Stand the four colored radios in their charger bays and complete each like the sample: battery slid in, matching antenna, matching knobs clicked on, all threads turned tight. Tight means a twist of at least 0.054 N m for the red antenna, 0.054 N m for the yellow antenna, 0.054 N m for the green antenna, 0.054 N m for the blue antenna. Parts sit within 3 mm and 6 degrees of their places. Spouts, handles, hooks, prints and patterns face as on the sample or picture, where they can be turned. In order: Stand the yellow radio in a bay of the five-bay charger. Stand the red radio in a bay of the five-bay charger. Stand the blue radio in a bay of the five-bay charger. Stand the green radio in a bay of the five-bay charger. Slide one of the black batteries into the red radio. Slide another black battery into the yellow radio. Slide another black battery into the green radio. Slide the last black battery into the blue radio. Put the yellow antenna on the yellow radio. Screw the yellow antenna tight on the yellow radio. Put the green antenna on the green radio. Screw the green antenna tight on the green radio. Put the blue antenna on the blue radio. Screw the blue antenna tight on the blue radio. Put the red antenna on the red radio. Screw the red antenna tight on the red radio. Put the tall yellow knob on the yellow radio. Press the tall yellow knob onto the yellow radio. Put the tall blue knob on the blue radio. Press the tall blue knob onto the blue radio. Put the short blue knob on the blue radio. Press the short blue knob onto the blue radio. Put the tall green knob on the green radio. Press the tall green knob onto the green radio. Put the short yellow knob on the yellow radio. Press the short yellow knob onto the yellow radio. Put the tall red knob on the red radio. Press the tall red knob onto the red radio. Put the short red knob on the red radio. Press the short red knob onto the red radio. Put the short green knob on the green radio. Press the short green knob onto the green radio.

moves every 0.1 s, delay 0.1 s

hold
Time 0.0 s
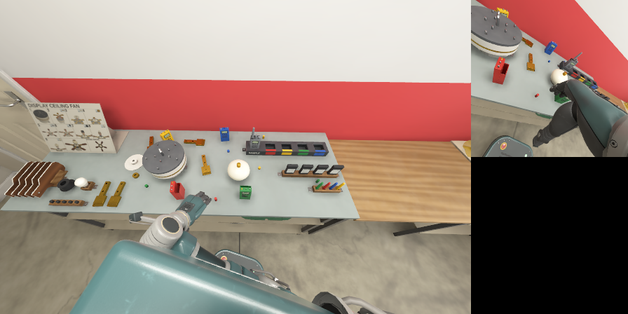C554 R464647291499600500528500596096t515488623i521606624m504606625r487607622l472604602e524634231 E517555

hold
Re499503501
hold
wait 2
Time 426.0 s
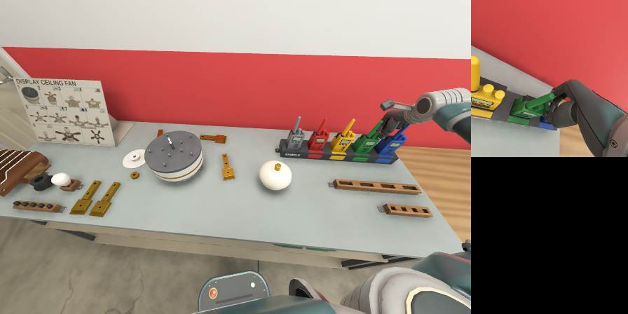C549 R647606371509600497534500594003t514539624i525560626m506553624r490543556l478542551e623555267 E491550

hold
Rt505514495
hold
R498501498
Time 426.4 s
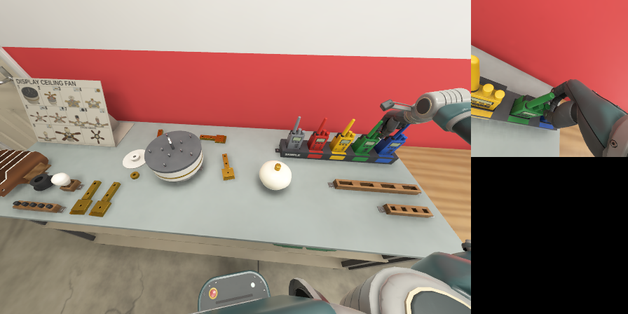C549 R647606371509600496534500594002t514540623i526561627m507554624r490543556l478542551e623555267 E491550

R498498498t505513496i495484494m500499500
R499494499
R499491499
R498490498
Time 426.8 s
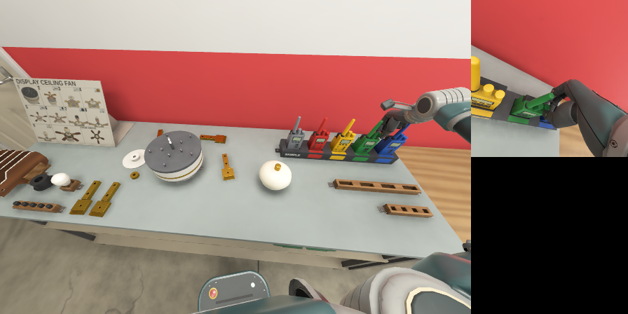C549 R647606371509600496534501594003t515539624i524561627m506553624r490543556l478542551e622555267 E491550

R498493498m500501501
hold
hold
hold
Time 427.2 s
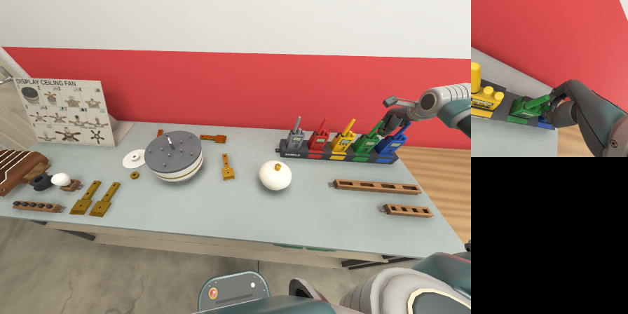C549 R647603370509600496534501594003t516538624i524561627m506553624r490543556l478542551e623554267 E491550

hold
R499503498
R500507498501501499500
R500508498
R499507498
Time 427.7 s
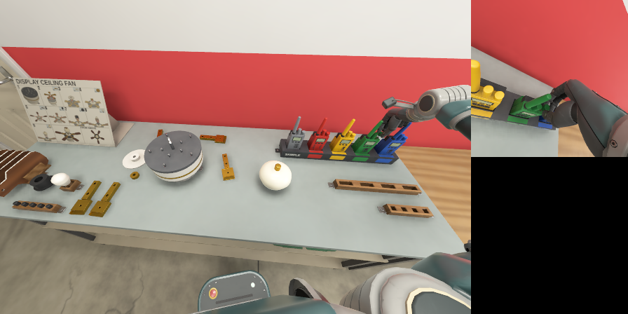C549 R647605370509600497534500594003t516538624i524561627m506553624r490543556l478542551e623555266 E491550

R499504499
hold
hold
R499502498
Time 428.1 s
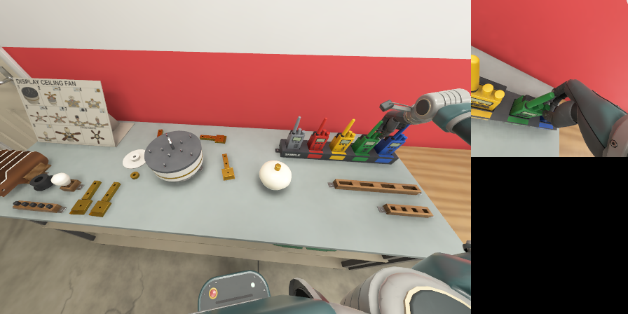C549 R648606371510599497534499594003t515539624i524561627m506553625r490543556l478542551e623555267 E491550

R499502498t503515495
hold
hold
R499498498
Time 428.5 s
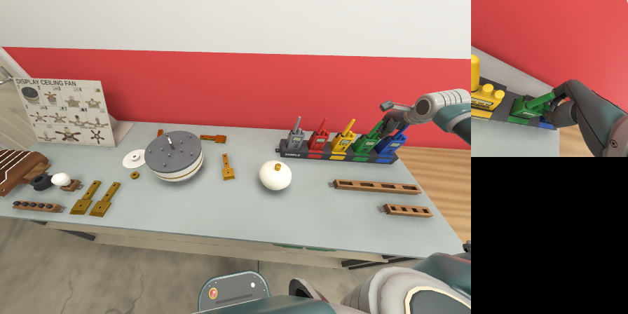C549 R648606371510600497534499594003t515539624i524561627m506553625r490543556l478542551e623555266 E491550

R499495498
R499492499
R499490499
R498492498
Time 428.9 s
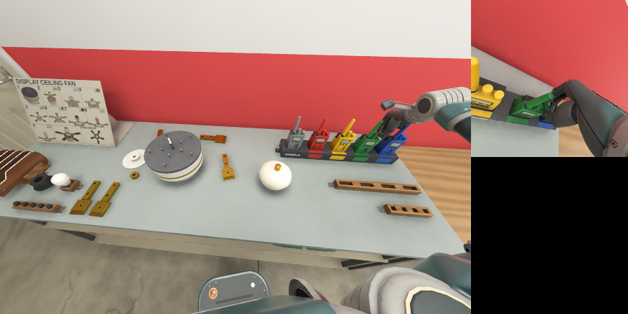C549 R647605370510599497534500594003t515539624i524561627m506554625r490543556l478542551e623555266 E491550

hold
R499499499
hold
hold
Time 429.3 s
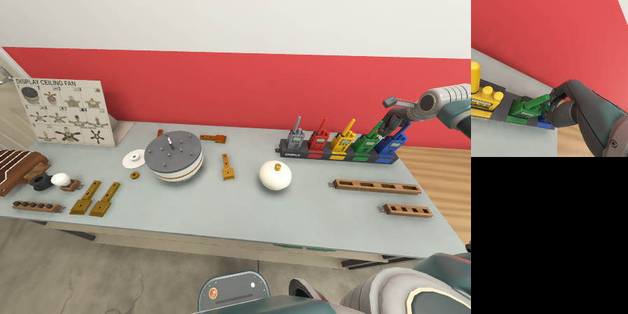C549 R647603370510599497534500594003t515539624i524561627m506554625r490543556l478542551e623554266 E491550

hold
R499503498
R499507498
R499509498
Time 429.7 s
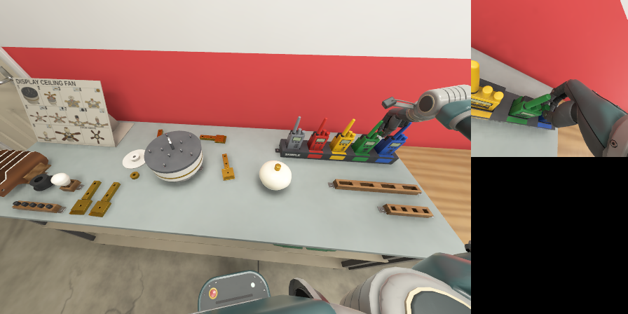C549 R647605370510599497534500594003t515539624i524561627m506554625r490543556l478542551e623554266 E491550

R499508498
R499505499
hold
hold
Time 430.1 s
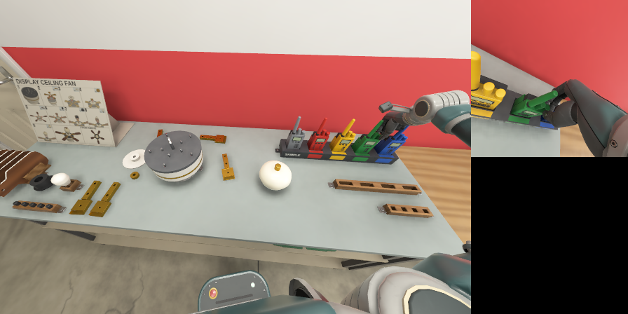C549 R647608370510599497534500594003t515539624i524561627m506554625r490543556l478542551e623555266 E491550

hold
hold
R499501498
R499503498
hold
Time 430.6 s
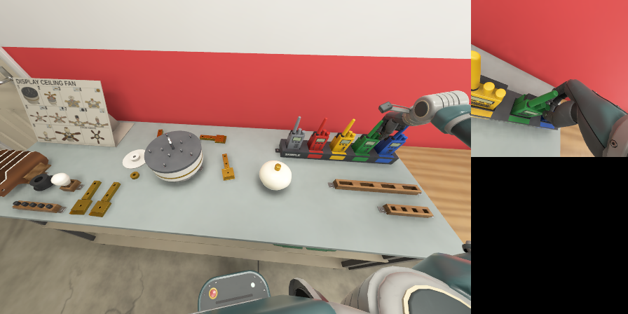C549 R647608370510599497534500594003t515539624i524561627m506553625r490543556l478542551e623555266 E491550

R499502499
hold
hold
R499499499500500500500
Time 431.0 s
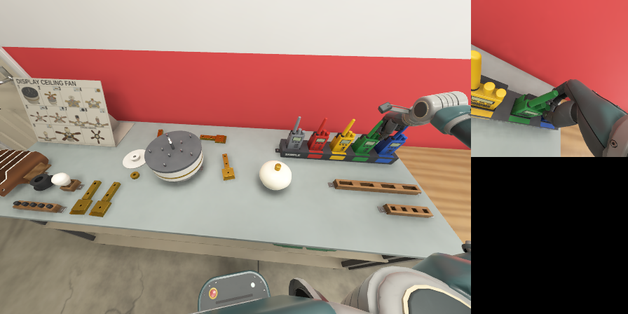C549 R647608371510600497534499594003t515538624i524561626m506553625r490543556l478542551e623555266 E491550

hold
hold
hold
R499499499
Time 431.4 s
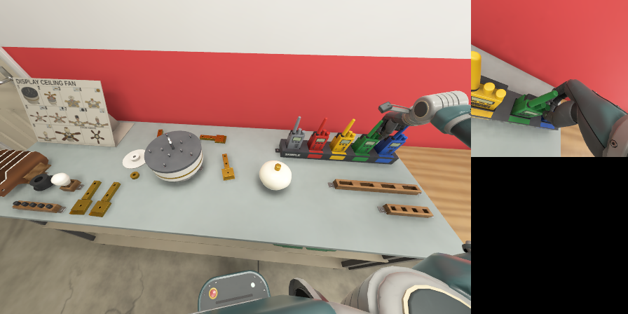C549 R647608370509600497534499594004t515538624i524561626m506554625r490543556l478542551e623555266 E491550

hold
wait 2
Rt503514495i498486495
R499501498t501507498i499493498
R500502498500499500500t500499500i499500500
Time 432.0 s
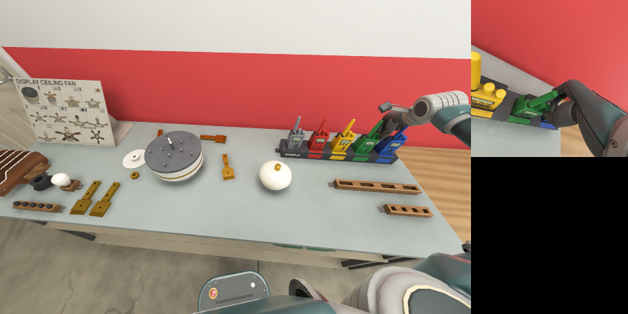C549 R647608370509600497534499594004t515538624i524560626m506554625r490543556l478542551e623555266 E491550

Ri499501500m500501500
R499501499499500500500t500499500i499502500m500502500
R499497499t500498500i500502500m500503500
R499493498t500497500i500504500m500504500
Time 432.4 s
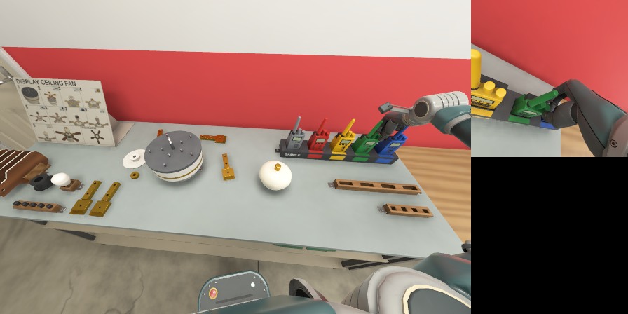C549 R647608370509599497534500594008t514536625i524562626m506555625r490543556l478542551e623555266 E491550

R499489498t501491499i500507499m500510500r500499502l500499501
R498487499t501492500i500504499r500498506l501498505
R499488500500500501500i500501499r500499504l500499504
R500490503499500502500t500498500r500499503l501499506
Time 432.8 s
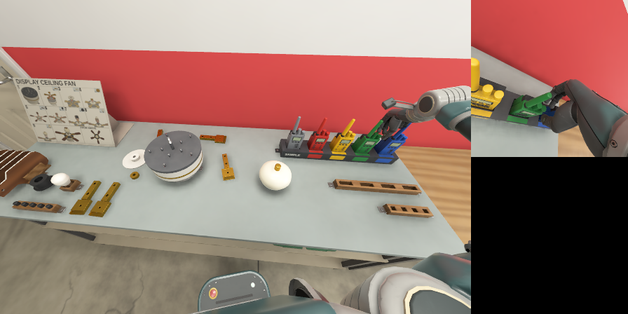C549 R647604370509600496534500594023t515528624i524568626m506565625r490541560l478540554e623555266 E491550

R502494508498500504500i500499500m500501500r500498504
R503497512497500505500i500499500l501499504
R503501513496500505500r500499503l500500502
R502503510497500504500
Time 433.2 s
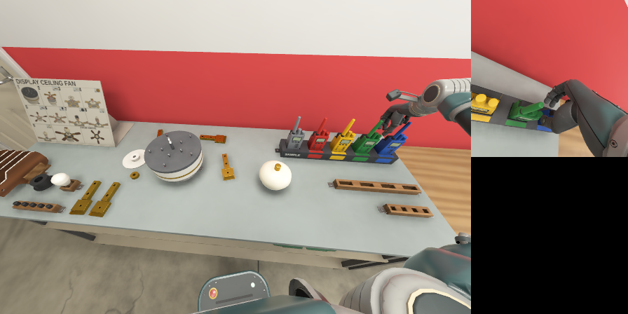C549 R649602374503600493534506594024t515527624i524567625m506566625r490539564l479539559e620555272 E491550

R500505504r500501501
R500507500r500501501
R500509498
R500509498
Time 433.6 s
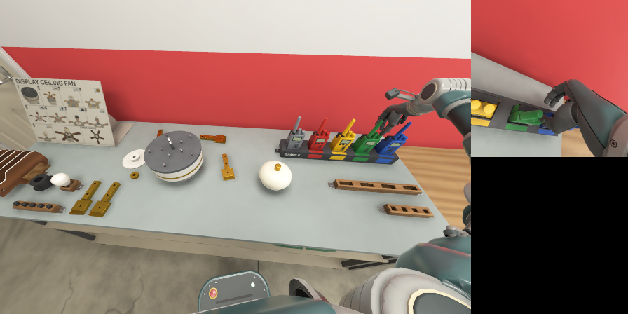C549 R649605377500600491534508594024t515527624i524567625m506566625r490540566l478539559e618556278 E491550

R500513498
R501516498
R501518498
R501521499
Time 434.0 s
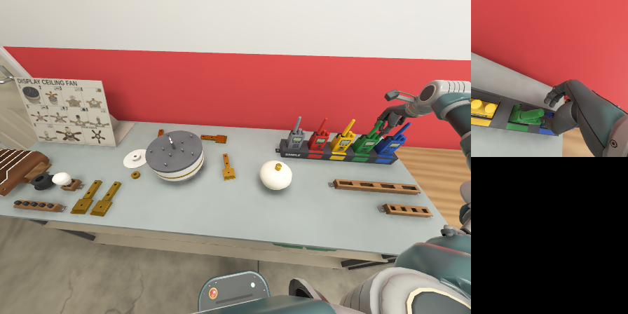C549 R650605377500600491534508594024t515527624i524567625m506566625r490540566l479539559e619557280 E491550

R502523499499500499500
R502525499t500499502
hold
hold
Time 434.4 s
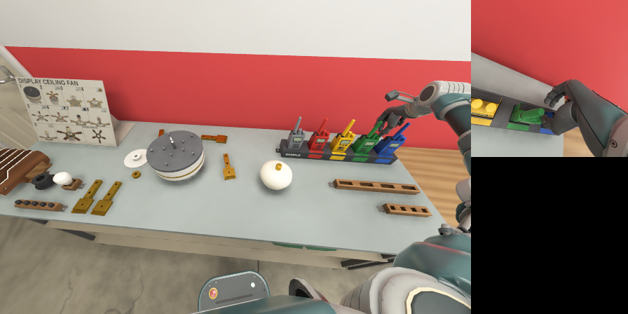C549 R651606378499600491534509594023t515528623i524567625m506566625r490540566l479539559e619558282 E491550

R503526500
hold
R503524499t500498502
R503515499
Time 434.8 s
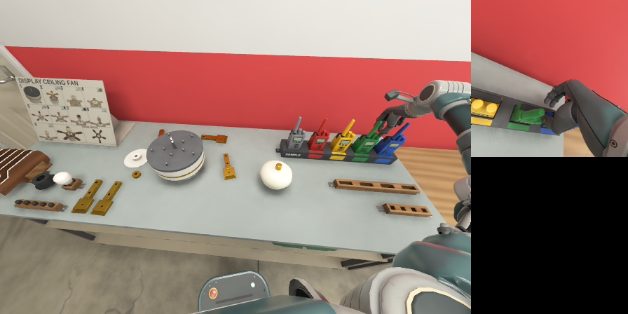C549 R651606378498600491534509594023t514529624i524567625m506566625r490540566l479539559e619558283 E491550

R502504500t501497502
R501492500
R499482499
R497481497
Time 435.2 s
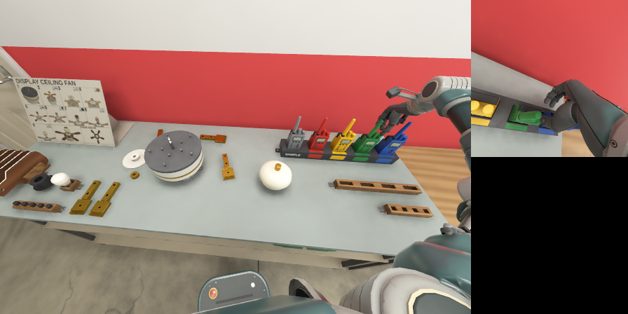C549 R650604376499599489534511594025t515526625i524567625m506566625r490540566l479539559e617557280 E491550

R496488497t500501499
hold
R499499499t500501499
hold
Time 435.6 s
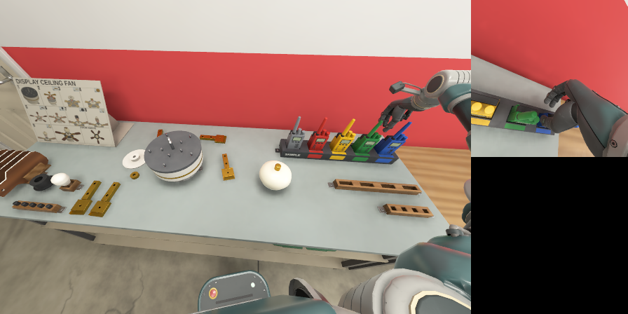C549 R649600377500600490534509594025t515527625i524567625m506566625r490540566l479539559e618556279 E491550

hold
R498489498501500500500t499495500i500505500m500506500
R498478498502500500500t499489500i500511500m500511500
R499466498504500500500t500485500i500516500m500516500
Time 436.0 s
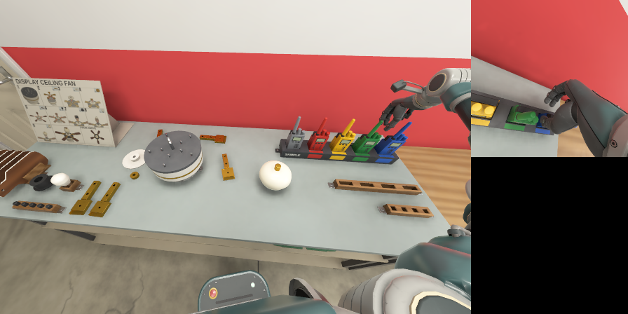C549 R649597376500600491534508594030t515524625i524569625m506570625r490540566l479539559e618555278 E491550

R499459497505500500500t500483500i500517500m500517500
R500458497505500500500t500487500i500512500m500512500
R499463497504500500500
R499472498
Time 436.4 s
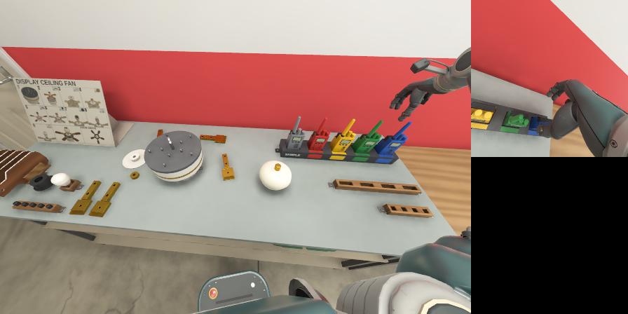C549 R650581376500600498534502594067t515506625i524588626m506588625r490540566l479539559e618553277 E491550

R499481498502500500500e498493503
R499491498
hold
hold
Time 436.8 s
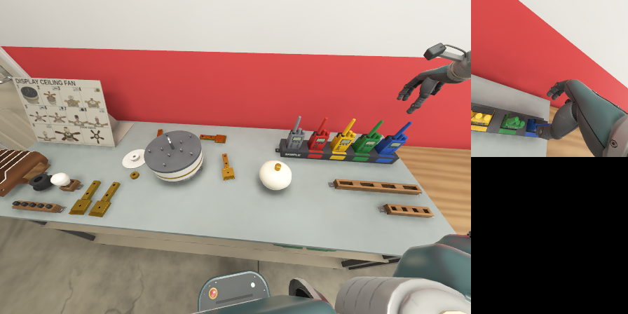C549 R650574376500600500534500594070t515504625i524589626m506589625r490540566l479539559e618550277 E491550

R499500499
hold
hold
hold
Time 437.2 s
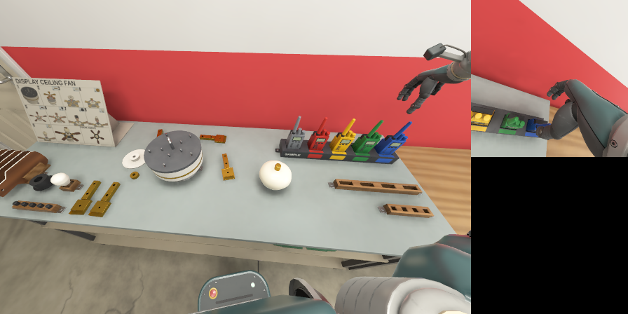C549 R650574376500600500534500594070t515504625i524589626m506589625r490540566l479539559e618550277 E491550

hold
hold
hold
hold
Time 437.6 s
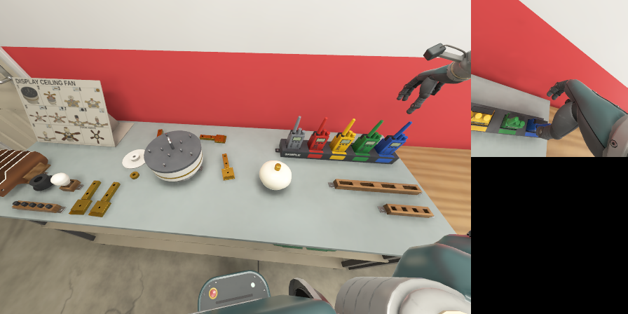C549 R650574376500600500534500594070t515504625i524589626m506589625r490540566l479539559e618550277 E491550

done
